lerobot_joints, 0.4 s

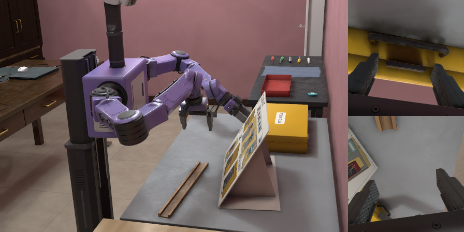R joints 88 61 105 131 -48 -95 14, 382 -110 149, 3 37 -93, -100 9 0, 90. L joints 89 67 77 124 -130 -64 91, 567 224 62, 76 -7 -64, 9 100 -1, 82. Torso joints 640. Base. Camera 622 -1750 756, -19 93 -32, 98 18 -4
{"right_j1.pos": 88.0, "right_j2.pos": 61.2, "right_j3.pos": 104.8, "right_j4.pos": 130.6, "right_j5.pos": -47.9, "right_j6.pos": -94.8, "right_j7.pos": 13.9, "right_grip.pos": 96, "left_j1.pos": 88.7, "left_j2.pos": 67.0, "left_j3.pos": 77.2, "left_j4.pos": 124.3, "left_j5.pos": -129.8, "left_j6.pos": -64.0, "left_j7.pos": 91.4, "left_grip.pos": 87, "t1.pos": 640.0, "forward.pos": 0.0, "left.pos": 0.0, "turn_left.pos": 0.0}

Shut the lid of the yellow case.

{"right_j1.pos": 88.0, "right_j2.pos": 61.2, "right_j3.pos": 104.9, "right_j4.pos": 130.6, "right_j5.pos": -47.9, "right_j6.pos": -94.8, "right_j7.pos": 13.8, "right_grip.pos": 96, "left_j1.pos": 94.2, "left_j2.pos": 72.3, "left_j3.pos": 78.6, "left_j4.pos": 132.0, "left_j5.pos": -118.3, "left_j6.pos": -70.4, "left_j7.pos": 88.9, "left_grip.pos": 87, "t1.pos": 640.3, "forward.pos": 0.1, "left.pos": 0.0, "turn_left.pos": 0.0}
